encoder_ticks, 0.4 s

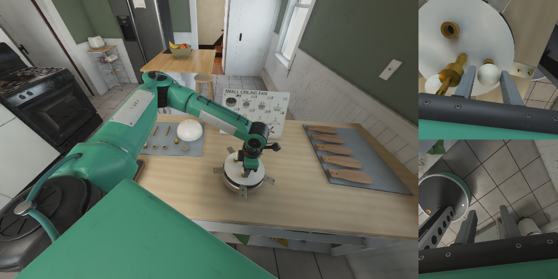R joints 92 122 -79 131 -83 100 10, 241 -563 301, 0 0 -100, -2 -100 0, 38. L joints 93 28 -107 112 87 -74 -163, 494 71 152, 0 0 -100, -91 -41 0, 41. Torso joints 746. Base. Head 30 45. Camera 124 39 679, 61 35 -71, 50 -87 0
3093,3436,1148,3533,1106,3183,2164,38,3111,2372,829,3320,3038,1201,198,41,746,0,0,2048,2389,2560

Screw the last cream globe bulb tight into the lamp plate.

3093,3436,1149,3534,1107,3183,2164,38,3168,2384,872,3335,3111,1152,191,45,745,0,0,2048,2388,2560
